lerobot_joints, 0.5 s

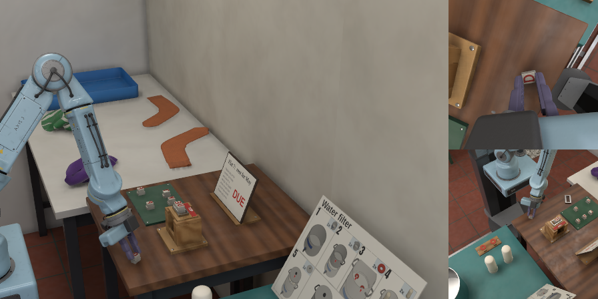R joints -32 41 -42 139 -14 -10 77, 449 -86 27, 26 -40 -88, -83 -56 0, 18. Torso joints 522. Base. Camera 96 -1497 991, 36 83 -42, 91 -41 -1
{"j1.pos": -31.9, "j2.pos": 41.4, "j3.pos": -41.7, "j4.pos": 138.6, "j5.pos": -13.7, "j6.pos": -9.5, "j7.pos": 76.7, "grip.pos": 25, "t1.pos": 521.9, "forward.pos": 0.0, "left.pos": 0.0, "turn_left.pos": 0.0}

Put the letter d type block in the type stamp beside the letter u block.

{"j1.pos": -33.2, "j2.pos": 24.0, "j3.pos": -43.7, "j4.pos": 136.0, "j5.pos": -25.7, "j6.pos": 5.7, "j7.pos": 62.3, "grip.pos": 14, "t1.pos": 521.8, "forward.pos": 0.0, "left.pos": -0.2, "turn_left.pos": 0.0}
